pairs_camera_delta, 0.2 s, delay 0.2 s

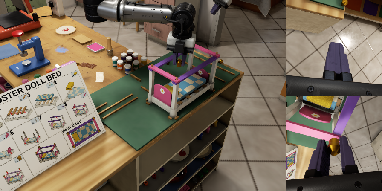R 136 -131 1036, 0 78 63, 96 17 -21, 21. L 400 -477 1580, -54 79 27, -67 -61 42, 0. Base. Camera 817, 1 -78 -63

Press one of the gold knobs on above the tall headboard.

R: position x=-9 y=+32 z=-11 rotation rx=-0.6 ry=+0.1 rz=-0.1 grip=-21 | L: position x=+0 y=+0 z=+0 grip=+1 | base forward=+0 left=+0 turn_left=+0.0
